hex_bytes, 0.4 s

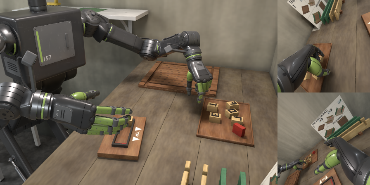R -70 295 547, 67 23 71, 71 11 -70, 96, tips 15 -12 123, 21 106 124, 4 106 125, -13 107 122, -28 104 102. L 212 447 879, -4 100 -1, -36 -1 93, 33, tips 15 -14 125, 15 -80 125, 6 -44 74, -10 -40 65, -21 -39 59. Base. Camera 538, 0 44 90, 100 0 0

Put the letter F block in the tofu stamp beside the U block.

80080080080080080000080080080080080080080080080080080080080080080051D7BB8468A79CD255A6E800800800800800800800800800800800800800800800800800800
